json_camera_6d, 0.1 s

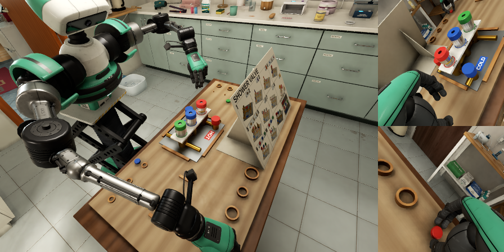R 79 314 491, 8 72 69, 96 13 -25, 27, tips 15 26 124, 24 67 126, 6 68 125, -10 41 66, -22 39 60. L 33 -205 878, 8 72 69, -42 -60 68, 36, tips 15 -21 124, 23 -72 125, 6 -72 125, -10 -40 66, -22 -39 60. Base. Camera 604, -8 -72 -69
{"right": {"position": [0.079, 0.314, 0.491], "rotation": [0.264, -0.683, 0.681, 0.961, 0.126, -0.247], "gripper": 0.027, "thumb": [0.015, 0.026, 0.124], "index": [0.024, 0.067, 0.126], "middle": [0.006, 0.068, 0.125], "ring": [-0.010, 0.041, 0.066], "little": [-0.022, 0.039, 0.060]}, "left": {"position": [0.033, -0.205, 0.878], "rotation": [-0.905, 0.346, -0.248, -0.417, -0.605, 0.679], "gripper": 0.036, "thumb": [0.015, -0.021, 0.124], "index": [0.023, -0.072, 0.125], "middle": [0.006, -0.072, 0.125], "ring": [-0.010, -0.040, 0.066], "little": [-0.022, -0.039, 0.060]}, "base": [0.000, 0.000, 0.000]}

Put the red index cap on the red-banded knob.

{"right": {"position": [0.079, 0.314, 0.491], "rotation": [0.264, -0.683, 0.681, 0.961, 0.126, -0.247], "gripper": 0.018, "thumb": [0.015, 0.030, 0.124], "index": [0.024, 0.062, 0.126], "middle": [0.006, 0.062, 0.125], "ring": [-0.010, 0.041, 0.065], "little": [-0.021, 0.039, 0.059]}, "left": {"position": [0.033, -0.205, 0.878], "rotation": [-0.905, 0.346, -0.248, -0.417, -0.605, 0.678], "gripper": 0.036, "thumb": [0.015, -0.021, 0.124], "index": [0.023, -0.072, 0.125], "middle": [0.006, -0.072, 0.125], "ring": [-0.010, -0.040, 0.065], "little": [-0.021, -0.039, 0.060]}, "base": [0.000, 0.000, 0.000]}
